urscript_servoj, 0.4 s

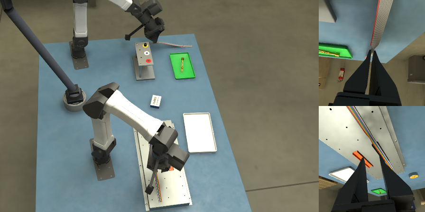R joints -45 -2 109 82 72 -113, 241 -463 109, 13 31 -94, -92 39 1, 28. L joints 4 4 123 17 87 -7, 439 271 44, 58 -9 -81, 20 98 3, 5. Camera -22 -1095 1384, 22 57 -79, 96 -27 7
servoj([-0.7908, -0.0411, 1.8961, 1.4278, 1.2568, -1.9784]) # right
rq_move(160) # right
servoj([0.0694, 0.0753, 2.1482, 0.2880, 1.5211, -0.1232]) # left
rq_move(237) # left

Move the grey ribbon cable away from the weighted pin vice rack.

servoj([0.0604, -0.1080, 2.0720, 0.4994, 1.5130, -0.1229]) # left
rq_move(238) # left
